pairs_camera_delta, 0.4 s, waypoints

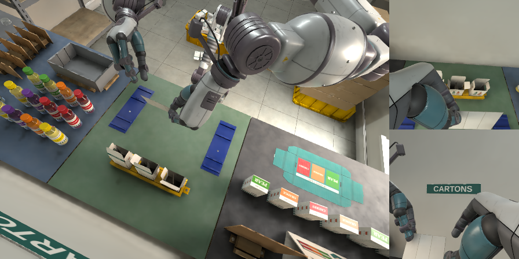R -162 -156 523, 28 92 27, -31 35 -88, 16, tips 21 32 153, 23 83 155, 9 54 93. L -55 -55 503, -54 -4 84, 18 -98 7, 0, tips 22 -51 153, 25 -67 155, 9 -56 79. Base. Camera 711, 12 -45 -88

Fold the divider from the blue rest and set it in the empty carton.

R: position x=-37 y=-4 z=-5 rotation rx=+11.9 ry=+6.8 rz=+1.2 grip=-6 thumb thumb_x=+0 thumb_y=+5 thumb_z=-1 index index_x=+0 index_y=-7 index_z=-1 middle middle_x=+0 middle_y=+0 middle_z=-1 | L: position x=-14 y=+2 z=+8 rotation rx=-7.7 ry=-2.8 rz=+1.6 grip=+1 thumb thumb_x=+2 thumb_y=-8 thumb_z=-2 index index_x=+1 index_y=+6 index_z=-2 middle middle_x=+0 middle_y=+0 middle_z=+0
